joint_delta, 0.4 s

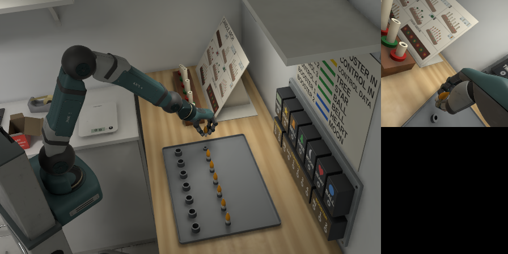R joints 18 20 119 0 0, 577 -150 66, 6 -2 -100, 95 -30 7, 10, tips 15 34 125, 24 59 125, 6 59 125. Torso joints 568. Base. Camera -260 -1078 1131, 49 59 -64, 73 -68 -7

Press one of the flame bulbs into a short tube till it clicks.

R419545374580502497t500502500i500498499m500500500 B500500500
